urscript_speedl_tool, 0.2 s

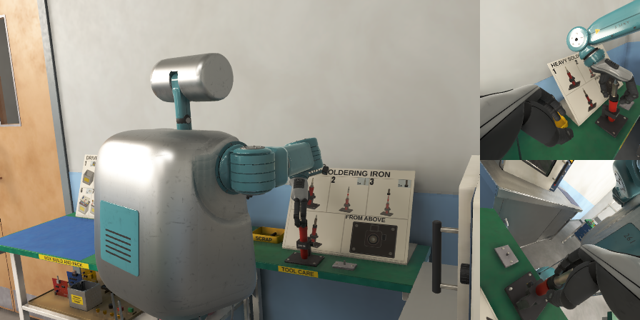R 172 452 1418, -1 100 0, -25 0 -97, 33, tips 15 23 124, 21 71 126, 4 71 125. L -11 384 1523, 39 86 -31, -72 8 -69, 27, tips 15 -26 125, 21 -68 125, 4 -68 125. Base. Camera 586, -1 17 99, 100 7 0

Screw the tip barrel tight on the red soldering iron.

speedl(in_tool([0.001, 0.004, 0.001, 0.00, -0.02, -2.04]), a=5) # right
rq_move(168) # right
set_thumb([0.000, 0.000, 0.000]) # right
set_index([0.000, 0.000, 0.000]) # right
set_middle([0.000, 0.000, 0.000]) # right
speedl(in_tool([0.000, 0.000, 0.000, 0.00, 0.00, 0.00]), a=5) # left
rq_move(183) # left
set_thumb([0.000, 0.000, 0.000]) # left
set_index([0.000, 0.000, 0.000]) # left
set_middle([0.000, 0.000, 0.000]) # left
set_base([0.000, 0.000, 0.00])
